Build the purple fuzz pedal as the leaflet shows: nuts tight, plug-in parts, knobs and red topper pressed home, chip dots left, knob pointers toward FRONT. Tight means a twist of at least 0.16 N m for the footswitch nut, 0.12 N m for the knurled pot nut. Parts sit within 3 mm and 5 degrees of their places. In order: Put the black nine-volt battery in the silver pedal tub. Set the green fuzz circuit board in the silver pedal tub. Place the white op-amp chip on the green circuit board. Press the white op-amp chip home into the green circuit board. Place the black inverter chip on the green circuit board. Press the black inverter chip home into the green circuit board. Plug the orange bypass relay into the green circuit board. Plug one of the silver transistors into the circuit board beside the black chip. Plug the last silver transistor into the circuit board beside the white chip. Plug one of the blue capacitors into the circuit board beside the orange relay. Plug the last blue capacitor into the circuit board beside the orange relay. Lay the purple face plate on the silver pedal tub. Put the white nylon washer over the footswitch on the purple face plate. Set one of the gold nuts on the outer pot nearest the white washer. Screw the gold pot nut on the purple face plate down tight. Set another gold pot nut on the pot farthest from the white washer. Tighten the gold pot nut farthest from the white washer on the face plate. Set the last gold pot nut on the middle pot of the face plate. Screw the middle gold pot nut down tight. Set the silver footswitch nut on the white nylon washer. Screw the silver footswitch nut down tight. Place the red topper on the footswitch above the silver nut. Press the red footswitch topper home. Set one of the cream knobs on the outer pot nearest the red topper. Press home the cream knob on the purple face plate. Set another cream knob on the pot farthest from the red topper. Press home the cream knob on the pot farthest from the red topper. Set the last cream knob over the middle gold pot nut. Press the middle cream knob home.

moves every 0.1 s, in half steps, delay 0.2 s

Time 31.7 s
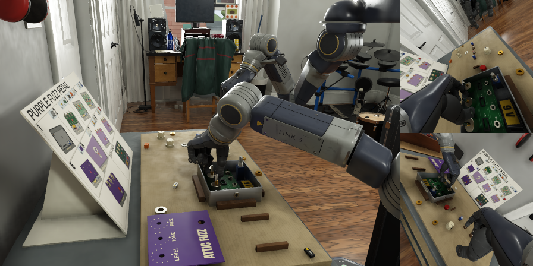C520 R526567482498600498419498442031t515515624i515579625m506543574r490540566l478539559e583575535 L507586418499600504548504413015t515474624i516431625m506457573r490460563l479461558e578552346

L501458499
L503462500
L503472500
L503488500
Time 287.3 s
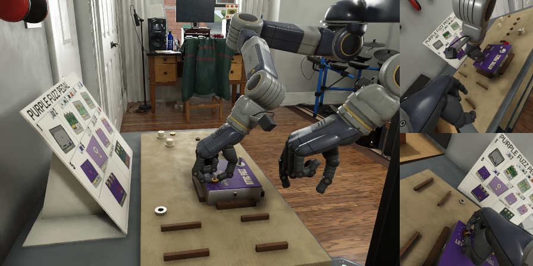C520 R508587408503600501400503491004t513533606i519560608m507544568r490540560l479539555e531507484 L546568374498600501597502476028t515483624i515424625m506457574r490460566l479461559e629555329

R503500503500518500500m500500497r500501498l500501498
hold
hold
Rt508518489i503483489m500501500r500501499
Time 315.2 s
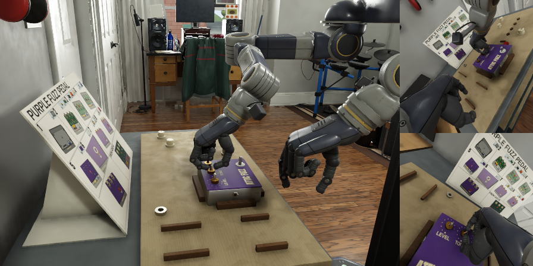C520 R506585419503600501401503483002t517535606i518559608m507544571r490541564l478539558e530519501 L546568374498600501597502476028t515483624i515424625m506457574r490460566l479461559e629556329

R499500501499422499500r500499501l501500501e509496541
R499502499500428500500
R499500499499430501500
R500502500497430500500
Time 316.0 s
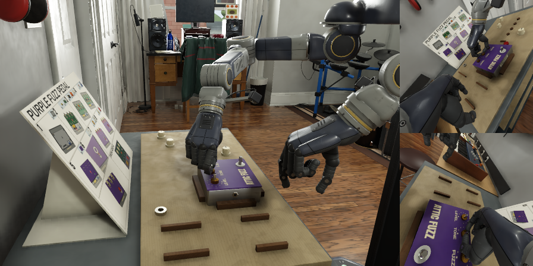C520 R506585418500600502476502403002t517535606i518559608m507543574r491540566l479539560e533523517 L546568374498600501597502476028t515483624i515424625m506457574r490460566l479461559e629556329

R503512506501572501500
R503510506501574501500t501499501
R503510506500580500500
R503510506500594500500t502499502e488508436
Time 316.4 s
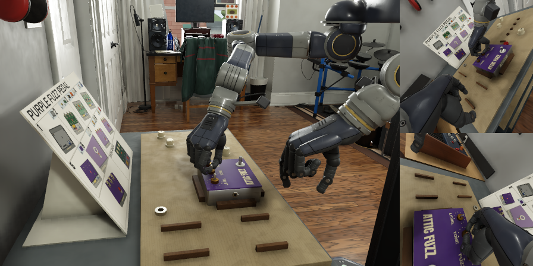C520 R506586418501600502437503422000t516536605i519558606m507543574r491540566l479539560e532518515 L547568374498600501597502476028t515483624i515424625m506457574r490460566l479461559e629555329

R503508506501606501500i499502503e488510411
R503508506501610501500t502498502e494520402
R504510504501610501500t502498502i499503503e501526398
R504510504501608501500t502498502i499503503e508526397
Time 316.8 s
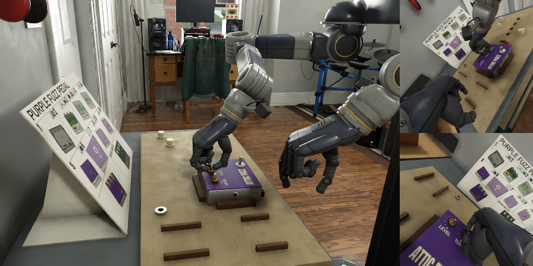C520 R506586419503600500402503480000t517536605i519558606m507543574r491540566l479539560e530520502 L546568374498600501597502476028t515483624i515424625m506457574r490460566l479461559e629556329

R506508503500608500500i499503504e515528401
R506506503500610500500t502498503e521524407
R506502503503576500500i499504504
R504496501503492500500
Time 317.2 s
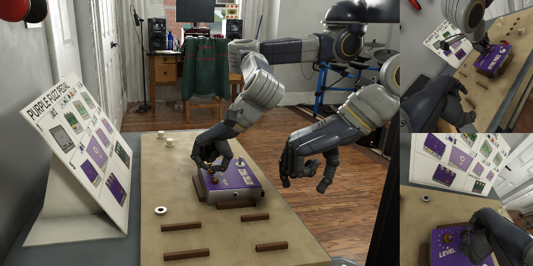C520 R506585419502600498418503557001t518535606i518558607m507543574r491540566l479539560e531524482 L546568374498600501597502476028t515483624i515424625m506457574r490460566l479461559e629555329

R501494501501422501500i499504503
R499496504499396501500t499499500
R499496504499392501500t499501499i500501500
R499496501500392503500t498502498i500498498e493478596
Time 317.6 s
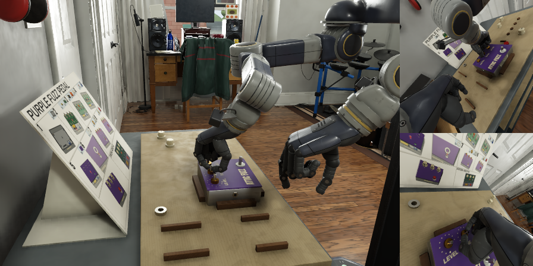C520 R507585419503600499420503560004t519534608i518561610m507544574r491540566l479539560e532525481 L546568374498600501597502476028t515483624i515424625m506457574r490460566l479461559e629555329

R500498500499392501500i501497498
R500498500500394500500e507488591
R500496500500398500500i500499499
R501498501500408500500e512492561
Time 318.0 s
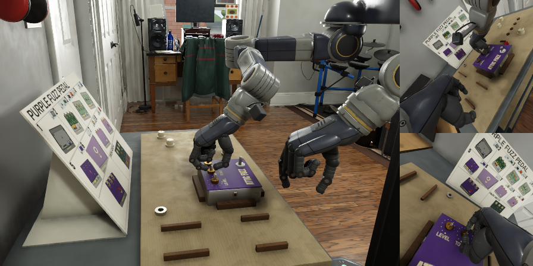C520 R506585419503600501402503483002t517535607i518560609m507544574r491540566l479539560e530522502 L546568374498600501597502476028t515483624i515424625m506457574r490460566l479461559e629556329

R500498500497418500500
R497498500497426500500
R499500501499430501500
R500502500499430501500
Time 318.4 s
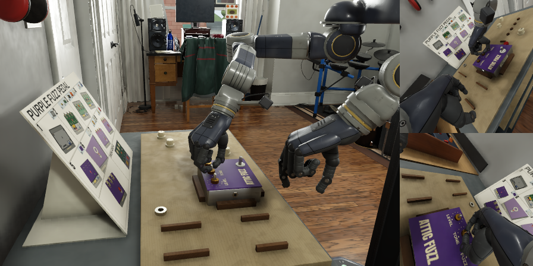C520 R506585419502600503436503423001t517535606i518559608m507544574r491540566l479539560e532520515 L546568374498600501597502476028t515483624i515424625m506457574r490460566l479461559e629555329

R501504499500442500500e501528493
R503502500500470500500
hold
hold
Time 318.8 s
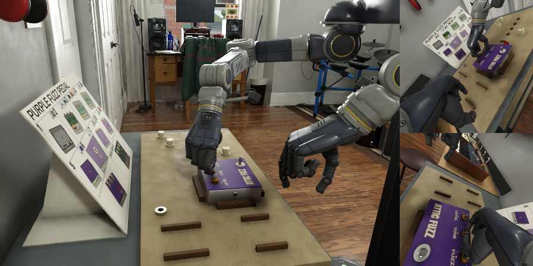C520 R506585418500600503480503402001t517535606i518559608m507544574r491540566l479539560e533525516 L546568374498600501597502476028t515483624i515424625m506457574r490460566l479461559e629556329

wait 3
R501502504
hold
hold
R501504504500528500500
R501510504500558500500
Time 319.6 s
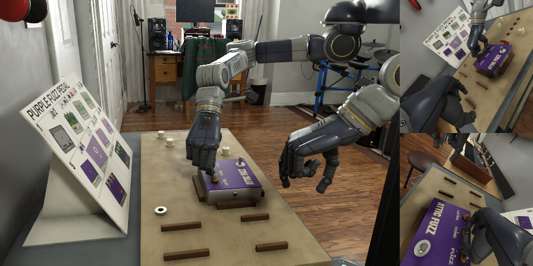C520 R506585418500600503483503401002t517535606i518560608m507544574r491540566l479539560e533526516 L546568374498600501597502476028t515483624i515424625m506457574r490460566l479461559e629555329

R501512507501570501500e497482497
R501512507501572501500t501499501e496494487
R500510506500574500500e493498476
R501510507500578500500i500501503e491502462
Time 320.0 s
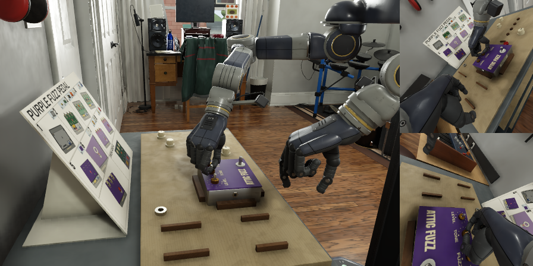C520 R506586418501600502445502416000t516536605i518559606m507544574r491540566l479539560e533522517 L547568374498600501597502476028t515483624i515424625m506457574r490460566l479461559e629555329

R501510507501590499500e489514443
R503510506501602499500t501498502i499501503e490520424
R503510506500608500500e493520409
R503510506501608501500t502498502i499502504e498522401
